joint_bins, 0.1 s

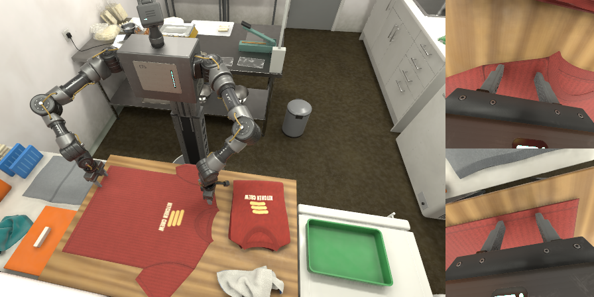R joints 80 37 -117 88 -57 -7 51, 509 -316 24, 0 0 -100, -100 -1 0, 61. L joints 79 37 -116 90 -58 -8 52, 502 317 24, 0 1 -100, 100 1 0, 61. Torso joints 902. Base. Camera 1009 511 1143, -59 -14 -79, -19 98 -3

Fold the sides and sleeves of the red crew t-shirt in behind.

127 128 128 128 129 128 128 141 127 128 128 128 128 128 128 141 128 128 128 128
